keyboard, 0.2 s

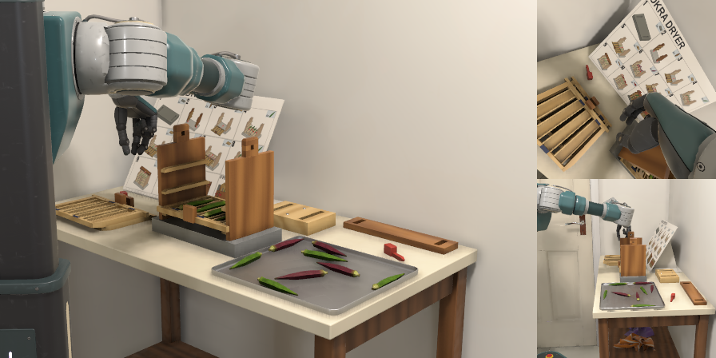R -306 394 1800, 1 98 -21, 48 18 86, 21, tips 15 29 125, 24 65 125, 7 65 125, -10 41 66, -22 39 59. Base. Camera 1342, 0 25 97, 100 0 0

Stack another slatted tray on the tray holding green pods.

> a21 f39 w34 i1 e9 j3 x1 ring 0 -1 1
